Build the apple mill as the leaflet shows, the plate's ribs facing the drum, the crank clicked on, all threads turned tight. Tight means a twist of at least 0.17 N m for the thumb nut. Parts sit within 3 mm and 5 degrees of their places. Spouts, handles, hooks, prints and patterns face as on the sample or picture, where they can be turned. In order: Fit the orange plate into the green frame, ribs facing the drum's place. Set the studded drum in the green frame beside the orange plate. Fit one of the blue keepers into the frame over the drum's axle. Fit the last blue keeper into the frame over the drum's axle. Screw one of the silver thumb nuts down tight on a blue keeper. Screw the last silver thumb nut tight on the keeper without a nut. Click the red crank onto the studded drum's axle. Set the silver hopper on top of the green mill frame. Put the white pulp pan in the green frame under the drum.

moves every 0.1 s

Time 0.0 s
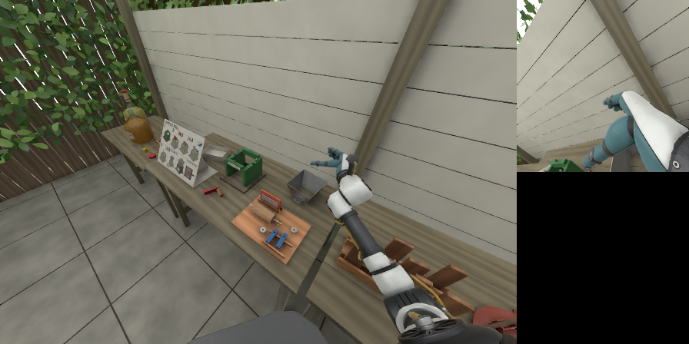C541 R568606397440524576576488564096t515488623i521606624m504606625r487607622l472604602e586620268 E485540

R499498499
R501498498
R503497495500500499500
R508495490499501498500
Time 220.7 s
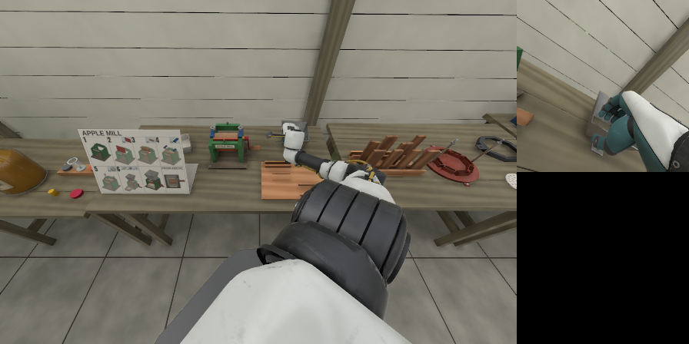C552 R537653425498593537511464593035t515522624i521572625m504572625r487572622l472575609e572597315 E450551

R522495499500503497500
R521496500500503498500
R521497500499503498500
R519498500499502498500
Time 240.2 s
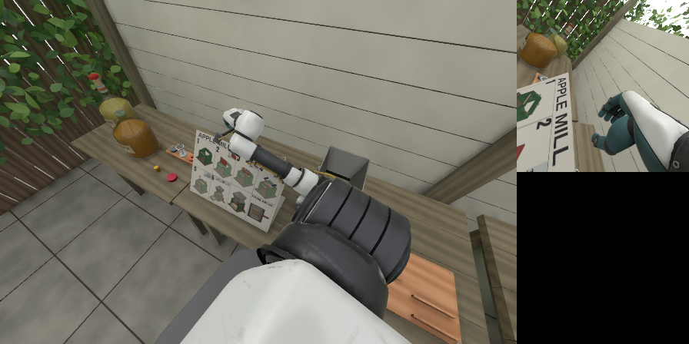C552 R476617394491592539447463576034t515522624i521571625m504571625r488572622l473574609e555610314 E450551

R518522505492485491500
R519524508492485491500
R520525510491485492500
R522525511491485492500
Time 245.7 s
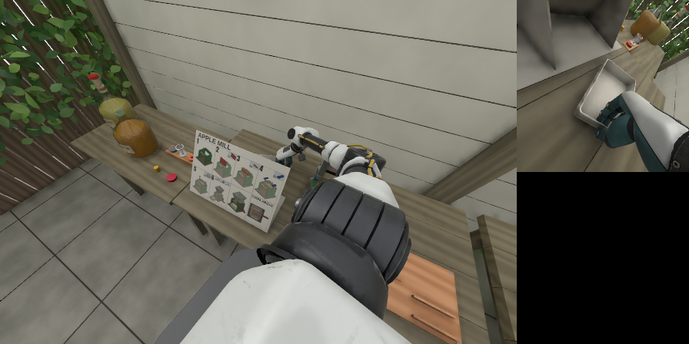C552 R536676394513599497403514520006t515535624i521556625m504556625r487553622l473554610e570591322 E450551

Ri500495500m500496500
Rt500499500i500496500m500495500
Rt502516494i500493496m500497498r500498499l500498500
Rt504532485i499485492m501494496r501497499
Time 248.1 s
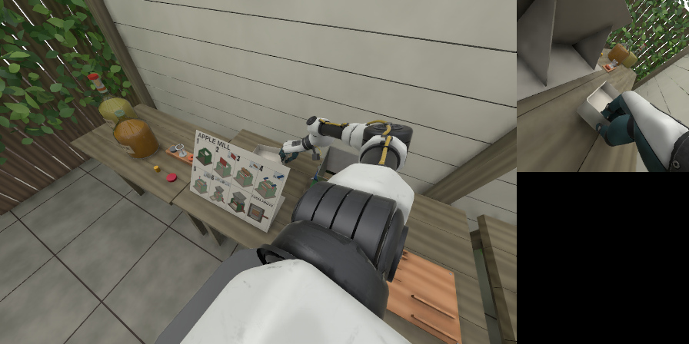C552 R536664394484598507404483520000t516543622i521555626m502552624r488550620l473550609e577573325 E450551

hold
R497493499
R493488501500500501500
R488479504t503534480i498471484m502489494l500499500
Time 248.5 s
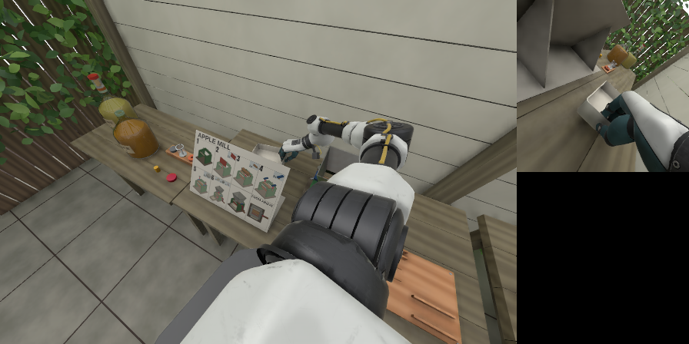C552 R535662395483598506404482520000t516543622i521555626m502552624r488550620l473550609e577572326 E450551

R484472507500501502500
R480462512500501503500
R477457515499501503500
R475453517500501503500
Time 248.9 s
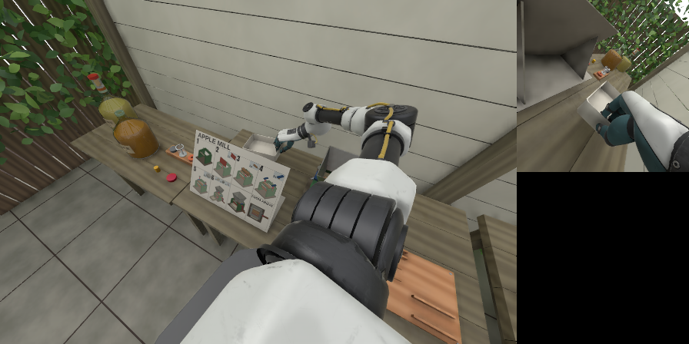C552 R527649400480598506405479521000t516542622i521554626m501551624r488550620l473550609e576563330 E450551

R474452517500501504500t502534480m504489493
R474451517499501504500
R476452517499502503500
R476452516500502503500m497492496
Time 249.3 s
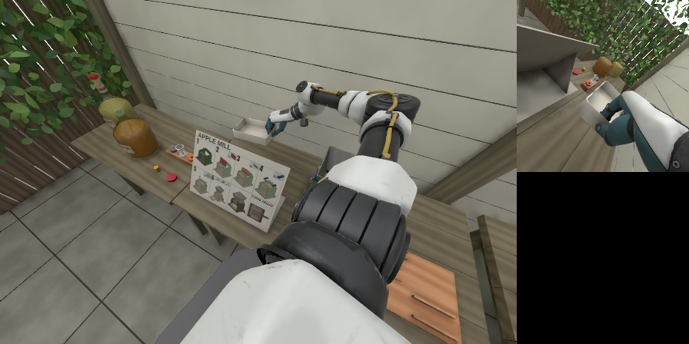C552 R517629408476597505406476523000t517542623i521554626m509552624r488550620l473550609e574559332 E450551

R476451514500503503500
R476452512499503503500
R477453511499503503500m499490494
R479459509500504503500
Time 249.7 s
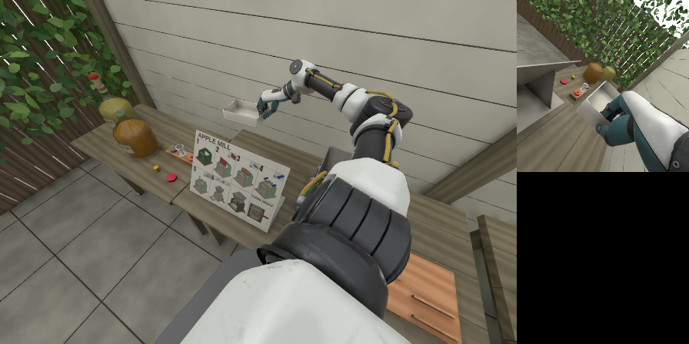C552 R507610414473596504408473527000t516542622i521554626m504552625r488550620l473550609e571563333 E450551

R483466506
R488475503500502502500t501534481m501489494l501498499
R493483501
R497491500
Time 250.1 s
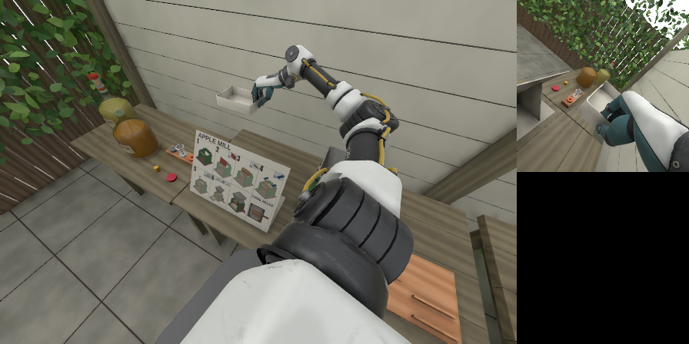C552 R502600416471596505409471530000t516542623i521554626m502551624r488550620l473549609e567566335 E450551

R499496499501501501500m504489493l501499500
hold
hold
Ri498471483m499491494
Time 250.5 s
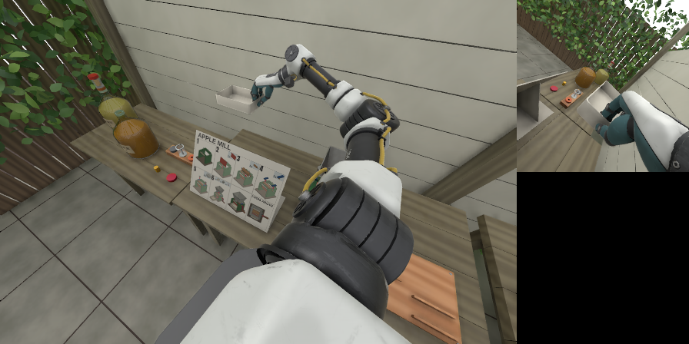C552 R501599417471595506410470531000t516542623i521554626m506551624r488549620l473549609e568566335 E450551

hold
hold
R500498497t500534480m502489494
hold
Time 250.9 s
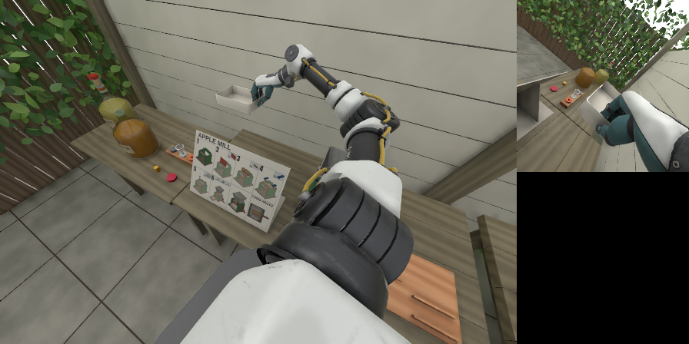C552 R501599417471595506410470531000t516542623i521554626m503551624r488549620l473549609e568565335 E450551

hold
Rm498491495
hold
hold
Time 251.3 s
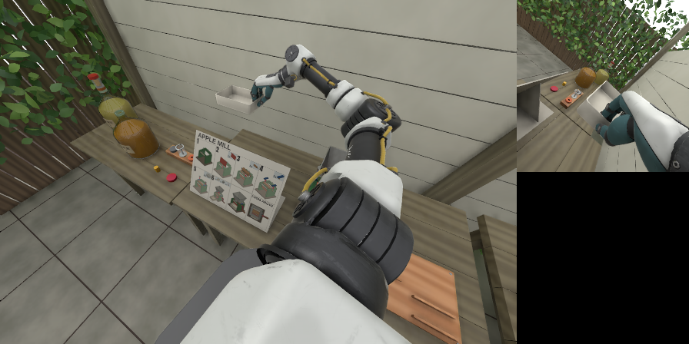C552 R501599417471595506410470531000t516542623i521554626m505552624r488550620l473549609e568565335 E450551

B499502497
Rt500533481m500490494l502499499 B494510489
B488520478
B483530468
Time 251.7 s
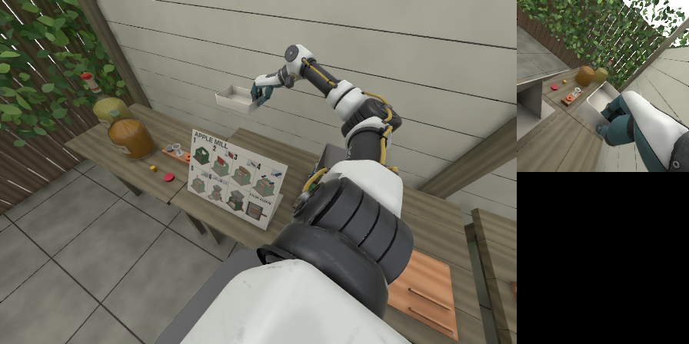C553 R501600416471595505410471531000t516542623i521554626m503551624r488550620l473549609e569564329 E450551

Rm503489494 B478538459
B475544452
B474547449
Ri498471483m498492495 B474547449
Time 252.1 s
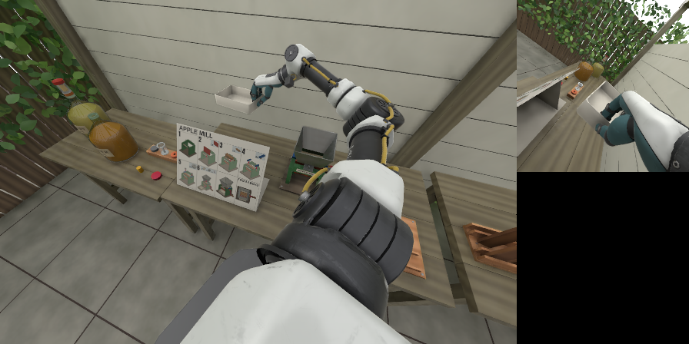C552 R501598416471595506410470531000t516542623i521554626m508552624r488550620l474549609e570564330 E450551

B475545450
B477540455
Rm498491495 B480534462
B486525473
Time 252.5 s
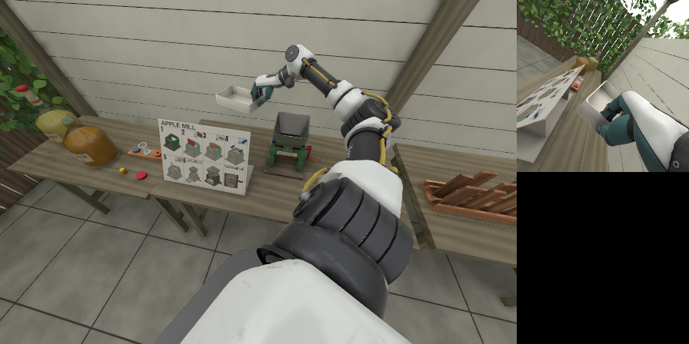C552 R501598417470595506410470531000t516542623i521554626m505552624r488550620l474550609e568565336 E450551

Rm500490495 B491516483
Rm501490494
hold
hold
